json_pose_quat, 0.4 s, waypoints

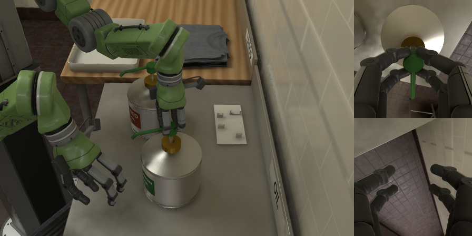R 518 -102 280, 41 8 -91, 86 30 42, 54, tips 18 -35 146, 18 35 146, -18 35 146, -18 -35 146. L 477 167 250, 1 -1 -100, 82 -58 2, 6, tips 20 11 144, 18 -11 144, -18 -10 144, -18 11 145. Base. Camera 939 -363 938, -47 56 -68, 77 64 0
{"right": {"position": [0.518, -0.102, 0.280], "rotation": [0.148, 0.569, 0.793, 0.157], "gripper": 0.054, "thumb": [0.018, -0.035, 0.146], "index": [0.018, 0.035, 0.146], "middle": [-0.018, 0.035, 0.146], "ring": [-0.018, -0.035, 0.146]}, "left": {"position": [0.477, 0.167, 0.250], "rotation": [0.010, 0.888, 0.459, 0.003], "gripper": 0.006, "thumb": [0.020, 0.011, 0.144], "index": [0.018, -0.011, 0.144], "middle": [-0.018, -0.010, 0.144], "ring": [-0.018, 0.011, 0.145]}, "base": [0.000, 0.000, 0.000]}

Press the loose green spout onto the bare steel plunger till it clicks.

{"right": {"position": [0.521, -0.100, 0.280], "rotation": [0.147, 0.569, 0.794, 0.156], "ring": [-0.018, -0.034, 0.147]}, "left": {"position": [0.479, 0.167, 0.248], "rotation": [0.006, 0.888, 0.459, -0.002], "gripper": 0.000, "thumb": [0.018, -0.002, 0.139], "index": [0.018, 0.011, 0.133], "middle": [-0.016, 0.011, 0.134], "ring": [-0.016, -0.013, 0.133]}}
